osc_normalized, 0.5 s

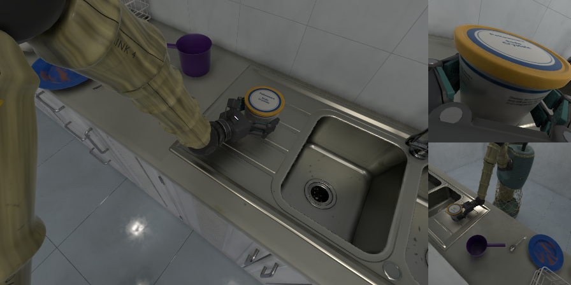R 614 -767 42, 33 -92 -20, -94 -34 0, 104. Camera 224 -501 557, 53 -15 -84, -27 -96 0

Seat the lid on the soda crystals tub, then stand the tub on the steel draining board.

[0.000, 0.013, 0.011, 0.004, 0.007, -0.001, -1.00]
